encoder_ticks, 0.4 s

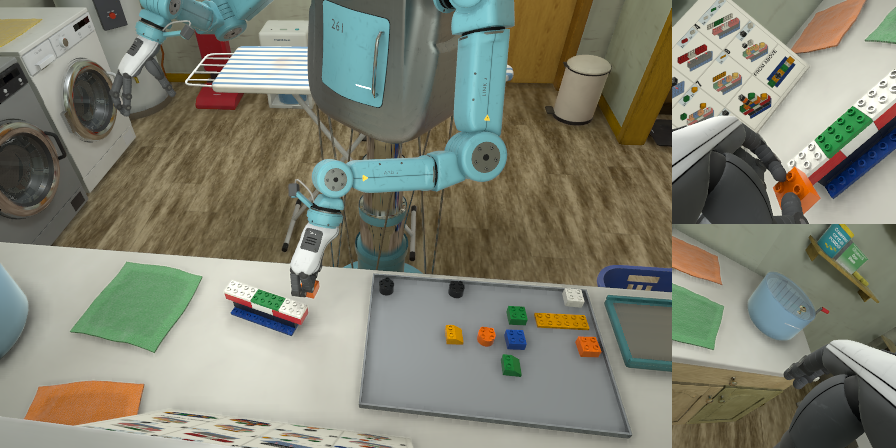R joints 30 45 -18 116 38 -89 30, 476 -308 282, 0 0 -100, 100 0 0, 96, tips 15 -12 123, 21 106 124, 4 106 125. L joints 18 24 -33 96 -2 -77 58, 477 240 80, -1 0 -100, -91 -42 1, 8, tips 18 -30 107, 18 -62 108, 7 -45 63. Torso joints 509. Base. Camera 823 729 794, -48 -56 -68, -73 68 -5
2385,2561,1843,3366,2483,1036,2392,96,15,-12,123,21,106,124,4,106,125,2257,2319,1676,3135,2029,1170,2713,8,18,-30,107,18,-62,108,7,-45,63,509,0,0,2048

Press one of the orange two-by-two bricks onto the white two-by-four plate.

2385,2561,1844,3366,2484,1037,2392,96,15,-12,123,21,106,124,4,106,125,2395,2177,1628,2918,1995,1219,2692,0,17,-37,103,19,-53,103,7,-44,63,509,0,0,2048
